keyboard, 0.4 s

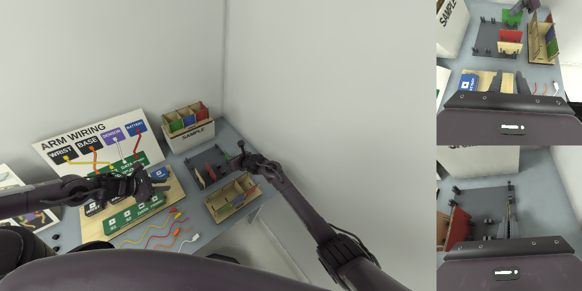R 65 678 474, -40 68 61, 84 0 55, 3. L -213 598 293, 61 69 39, 54 0 -84, 29. Base. Head 11 50. Camera 749, 0 77 64, 100 0 0

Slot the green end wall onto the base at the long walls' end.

R> a2 r57 s5 x3
